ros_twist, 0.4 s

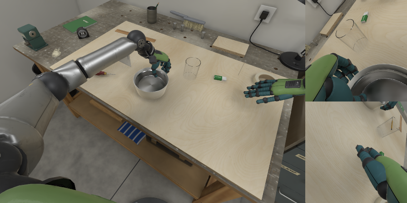R 664 -252 933, 15 -13 -98, 7 99 -12, 28, tips 55 104 74, 27 143 97, 5 151 105, -17 145 98, -40 122 85. L 657 234 921, 0 0 -100, -78 63 0, 36, tips 15 -22 124, 21 -73 125, 4 -72 125, -13 -73 121, -28 -75 110. Camera 118 31 1444, 55 25 -79, 41 -91 0

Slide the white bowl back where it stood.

right_twist: {linear: {x: 0.000, y: 0.000, z: 0.000}, angular: {x: 0.00, y: 0.00, z: 0.00}}
right_gripper: {position: 0.028}
right_thumb: {thumb_x: 0.000, thumb_y: 0.000, thumb_z: 0.000}
right_index: {index_x: 0.000, index_y: 0.000, index_z: 0.000}
right_middle: {middle_x: 0.000, middle_y: 0.000, middle_z: 0.000}
right_ring: {ring_x: 0.000, ring_y: 0.000, ring_z: 0.000}
right_little: {little_x: 0.000, little_y: 0.000, little_z: 0.000}
left_twist: {linear: {x: -0.056, y: -0.073, z: 0.001}, angular: {x: 0.00, y: -0.01, z: -0.64}}
left_gripper: {position: 0.036}
left_thumb: {thumb_x: 0.000, thumb_y: 0.000, thumb_z: 0.000}
left_index: {index_x: 0.000, index_y: 0.000, index_z: 0.000}
left_middle: {middle_x: 0.000, middle_y: 0.000, middle_z: 0.000}
left_ring: {ring_x: 0.000, ring_y: 0.000, ring_z: 0.000}
left_little: {little_x: 0.000, little_y: 0.000, little_z: 0.000}
